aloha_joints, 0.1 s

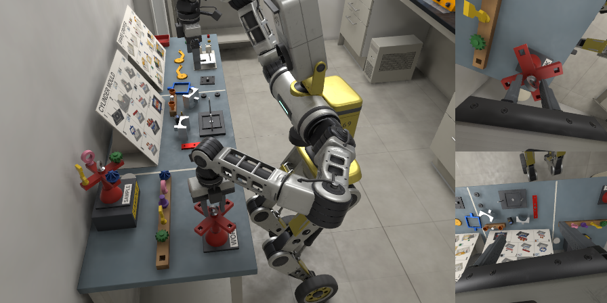R joints 161 30 -126 84 -34 105 -138, 361 -181 362, 0 0 -100, 0 100 0, 110. L joints 120 57 -106 105 -72 95 -41, 417 268 139, 0 0 -100, -100 -5 0, 36. Torso joints 337. Base. Camera 511 887 915, -17 -72 -67, -96 26 -4
[2.096, 1.002, -1.847, 1.839, -1.262, 1.661, -0.713, 0.33, 2.804, 0.518, -2.206, 1.466, -0.599, 1.838, -2.410, 1.00, 0.337, 0.000, 0.000, 0.000]

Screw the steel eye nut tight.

[2.137, 0.995, -1.897, 1.839, -1.247, 1.640, -0.279, 0.33, 2.804, 0.515, -2.205, 1.460, -0.598, 1.842, -2.411, 1.00, 0.336, 0.000, 0.000, 0.000]
